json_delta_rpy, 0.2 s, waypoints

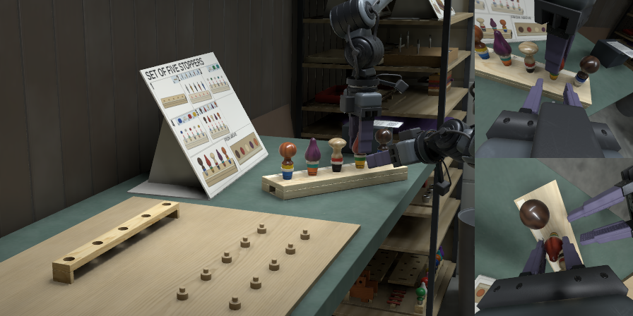R 397 -139 84, 1 0 -100, -46 89 -1, 34. L 351 -100 63, 70 -62 -36, -67 -74 0, 43. Base. Camera 370 1478 439, 18 -96 -23, -98 -18 -1

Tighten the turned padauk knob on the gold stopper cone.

{"right": {"position": {"x": -1.1, "y": -0.1, "z": -3.9}, "rotation": {"roll": 0.5, "pitch": 0.2, "yaw": -15.5}, "grip": 0.52}, "left": {"position": {"x": -0.2, "y": 0.6, "z": 0.0}}, "base": {"forward": 0.0, "left": 0.2, "turn_left": 0.0}}
